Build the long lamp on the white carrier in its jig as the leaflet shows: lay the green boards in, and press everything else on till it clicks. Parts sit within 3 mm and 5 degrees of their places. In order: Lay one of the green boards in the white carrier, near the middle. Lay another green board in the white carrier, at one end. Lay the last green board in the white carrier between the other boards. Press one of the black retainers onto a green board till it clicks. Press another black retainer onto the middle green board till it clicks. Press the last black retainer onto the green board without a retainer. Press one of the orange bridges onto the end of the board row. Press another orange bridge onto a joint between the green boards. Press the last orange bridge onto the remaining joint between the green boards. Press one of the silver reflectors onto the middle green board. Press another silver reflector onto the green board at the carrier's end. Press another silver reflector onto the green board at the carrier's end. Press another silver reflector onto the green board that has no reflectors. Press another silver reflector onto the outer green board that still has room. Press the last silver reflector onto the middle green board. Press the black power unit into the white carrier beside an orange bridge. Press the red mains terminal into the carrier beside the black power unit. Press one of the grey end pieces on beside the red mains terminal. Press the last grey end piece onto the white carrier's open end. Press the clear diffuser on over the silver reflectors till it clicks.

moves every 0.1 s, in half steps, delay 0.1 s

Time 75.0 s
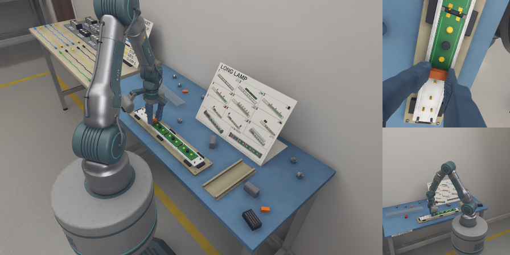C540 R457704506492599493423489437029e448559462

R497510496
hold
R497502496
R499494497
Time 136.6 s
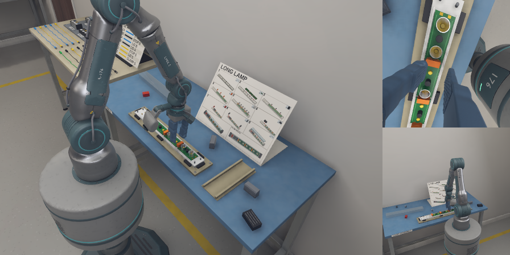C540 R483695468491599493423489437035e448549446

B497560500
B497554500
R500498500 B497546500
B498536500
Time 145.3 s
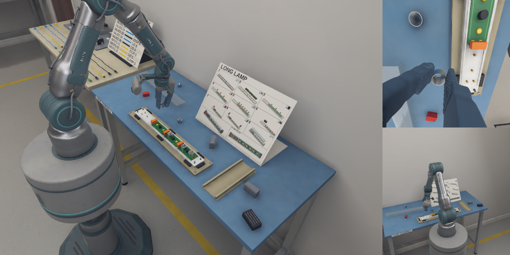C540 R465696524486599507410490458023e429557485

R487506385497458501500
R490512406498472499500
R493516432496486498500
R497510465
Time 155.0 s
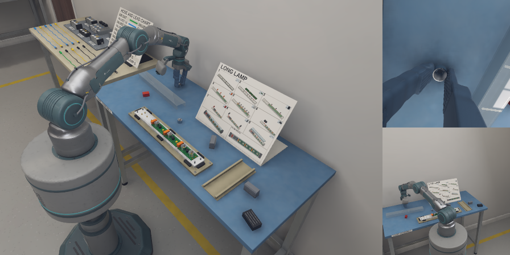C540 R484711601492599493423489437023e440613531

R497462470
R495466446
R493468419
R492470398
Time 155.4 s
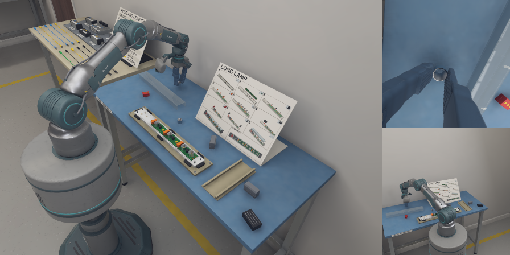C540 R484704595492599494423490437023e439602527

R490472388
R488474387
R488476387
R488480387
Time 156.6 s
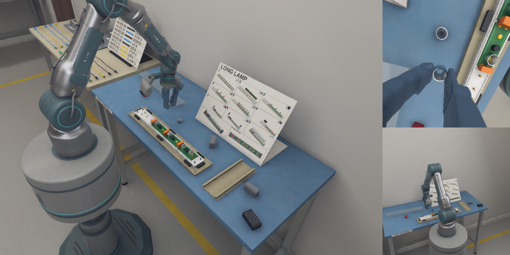C540 R474696524492600494423490437023e432559487

R483500389
R484504392
R487512413
R490516439
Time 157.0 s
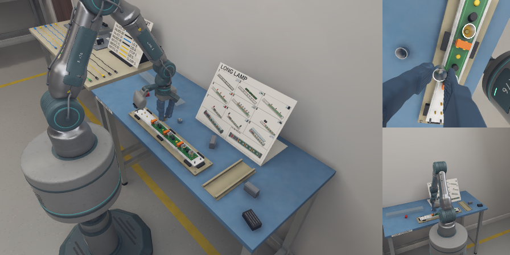C540 R470697500492600494423490437023e430554475

R495510469
hold
R498498499500500500500
hold
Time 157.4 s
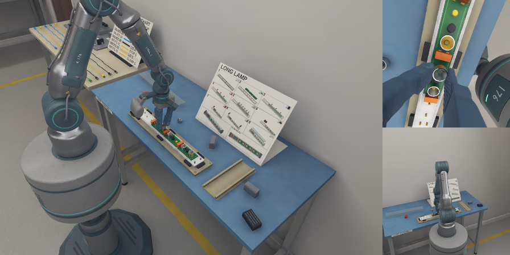C540 R469699492492599493423489437023e431554473

hold
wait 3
R497498501
hold
hold
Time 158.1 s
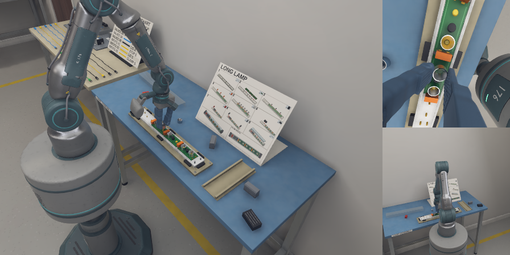C540 R469699492492599493423490437023e431554473

hold
R499512497
R500522496
R498518499
R494506504
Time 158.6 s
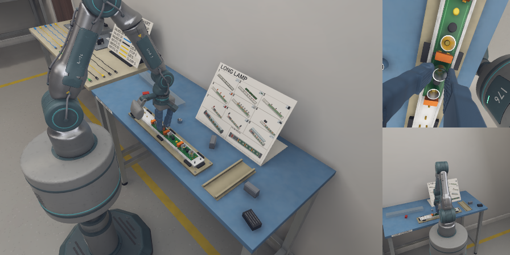C540 R469702492492599493423489437023e433555474

R496498505
R499498502
R496498498
R494498495
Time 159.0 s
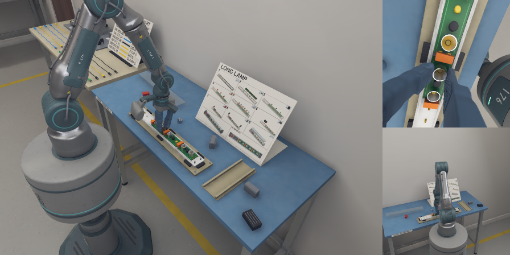C540 R469703492492599493423489437023e434555474

R495502497
R497504501
R497506501
R497510501
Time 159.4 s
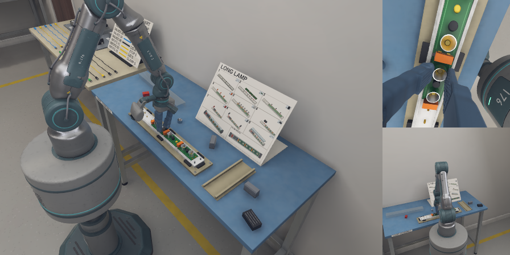C540 R468704492492599493423490437023e434556474

R498512499
hold
R497502501
R497494501
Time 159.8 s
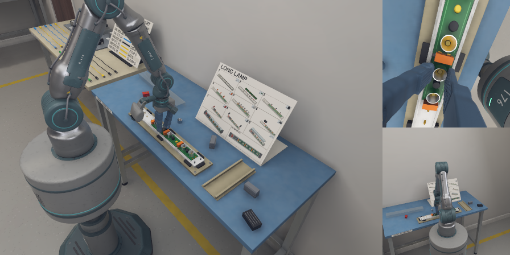C540 R469704492492599494423490437023e435556475

R497492501
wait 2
R497496501
R498500499500500500511
hold
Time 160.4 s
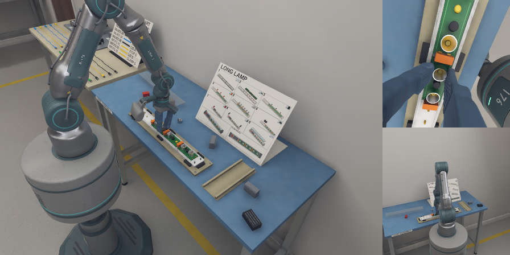C540 R469704492492599493423489437023e434556475

hold
hold
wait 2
R495498497
R493494496
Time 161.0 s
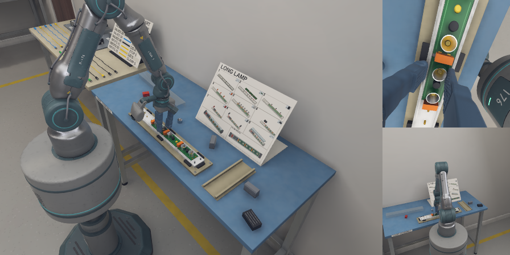C540 R469704492492599493423489437035e435556475

R495478497
R499466502
R512466517
R525478535
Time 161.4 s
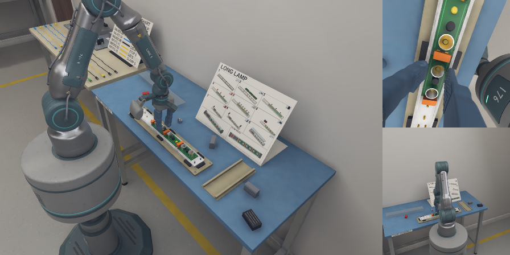C540 R468700492492599493423489437035e431554473

R542494556
R552506572
R557514579
R554518576
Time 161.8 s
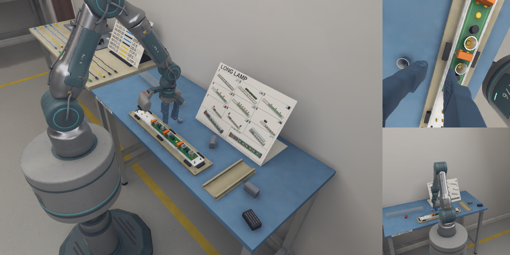C540 R477699503491599493423489437035e435557478

R540528555
R523532531
R508522511
hold
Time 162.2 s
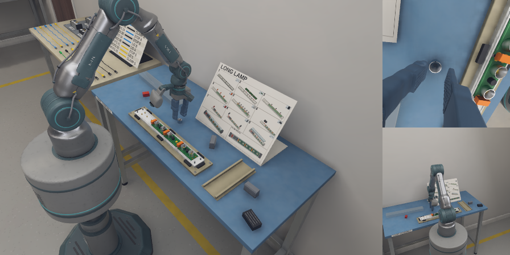C540 R486705515491599493423488437035e443566487

R498498499
R498496499501500498500
R498500499
R498514499
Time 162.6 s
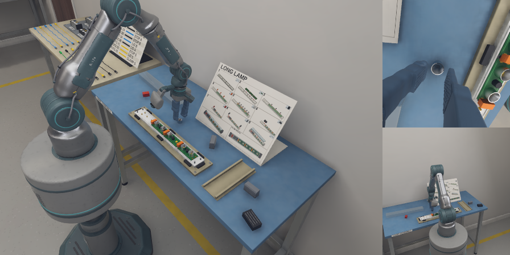C540 R486706516492599493423489437035e443566487

R498528499
R499524502
R501512503
R502502501
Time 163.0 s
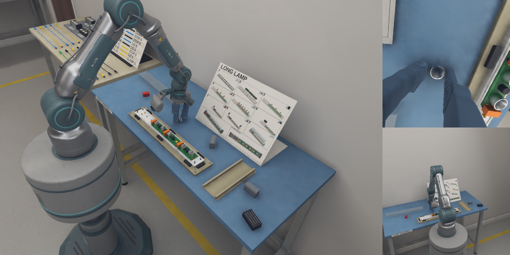C540 R486710516492599493423489437035e445569489

hold
R498498499
R498498499500500500465
hold
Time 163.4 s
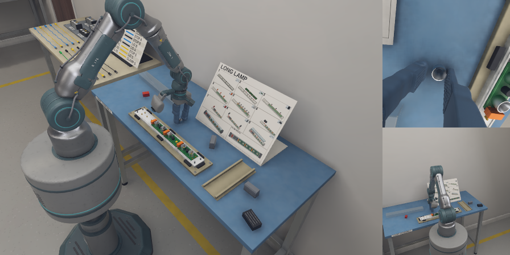C540 R487711516492599493423489437035e446569489

R498498499
hold
hold
hold
R498482499
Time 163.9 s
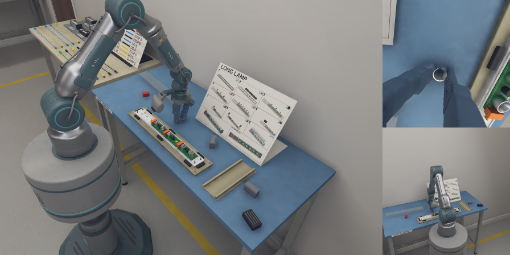C540 R487711516492599493423489437023e446569489

R497468496
R498464477
R497468452
R498472426
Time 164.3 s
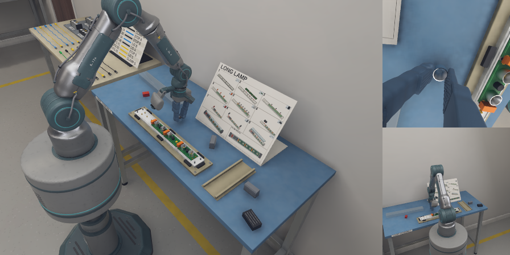C540 R487706514492599493423490437023e444566486

R498474408
R500470400
R500468400
R494474399
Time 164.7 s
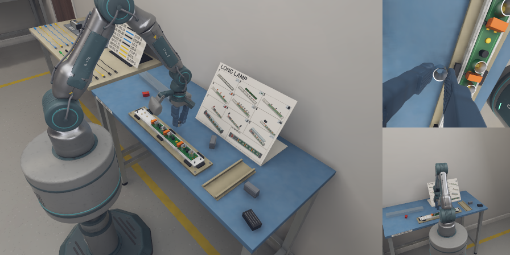C540 R487700496492600494423490437023e441560475

R489484404
R489502423
R491516446
R494514475
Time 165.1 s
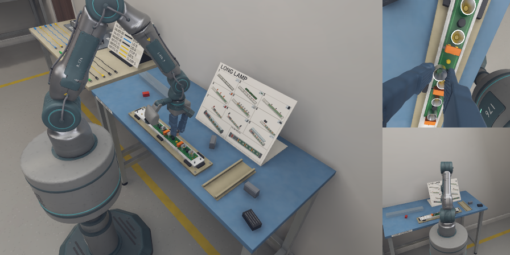C540 R485697476492600494423490437023e438555464

hold
hold
hold
R498510495
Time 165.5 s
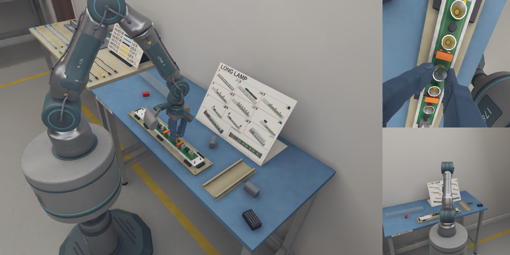C540 R485699473492599493423489437023e439556463

R498520495
R496516500
R493504505
R495500506
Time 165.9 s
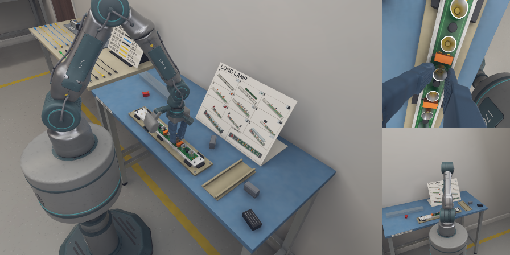C540 R485703472492599493423489437023e442557463

R501498503
R498498499
R494500495
R493502496
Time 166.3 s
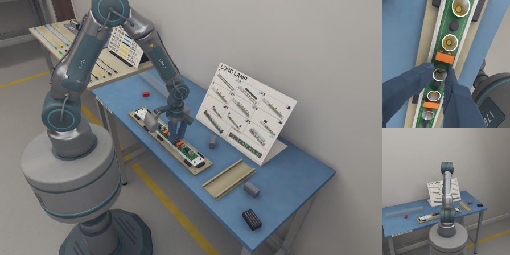C540 R485703472492599493423489437023e442558464

R497506501
R499510502
R497512501
R496510500
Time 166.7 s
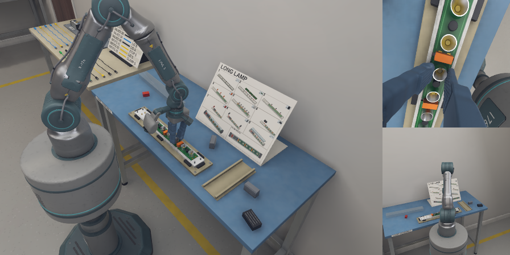C540 R485704472492599493423490437023e443558464

hold
R497502501
R497492501
R497490501
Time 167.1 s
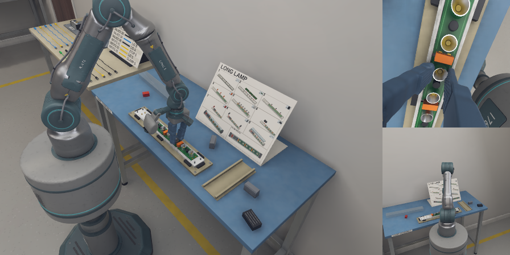C540 R485704472492599493423489437023e443558464

hold
hold
hold
R497496501
R498498499500500500512
